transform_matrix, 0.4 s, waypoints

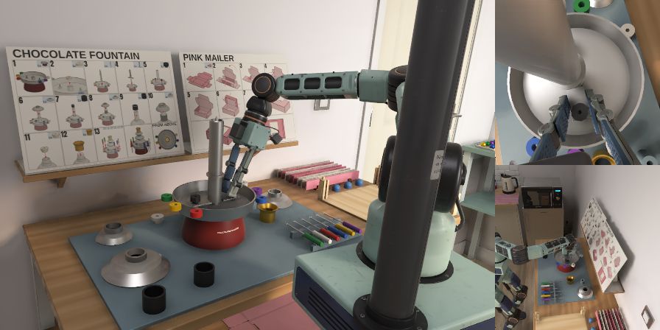R 549 91 982, -7 38 -92, 98 18 0, 29. Base. Camera -390 497 1358, 86 -42 -29, -42 -90 5
matrix: -0.166 0.983 -0.072 0.549 0.908 0.181 0.377 0.091 0.384 -0.003 -0.923 0.982; gripper: 0.029
base: 0.000 0.000 0.000

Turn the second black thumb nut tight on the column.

matrix: -0.164 0.984 -0.068 0.551 0.906 0.178 0.384 0.067 0.390 0.002 -0.921 0.983
